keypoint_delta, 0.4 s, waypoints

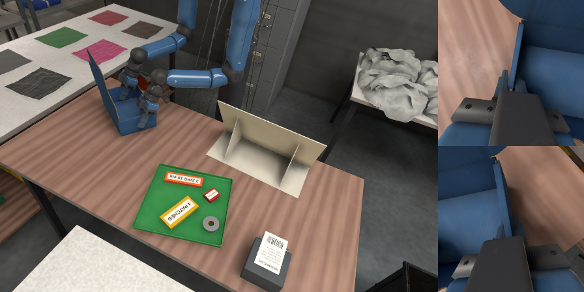R -382 836 1125, -39 88 -25, -54 0 84, 13. L -249 820 917, -36 87 -33, -54 10 84, 16. Base. Camera 863, 9 70 70, 99 -12 0

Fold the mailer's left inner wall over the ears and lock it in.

R500513502497500505502500497 L496528504513501486508499494 B500500500
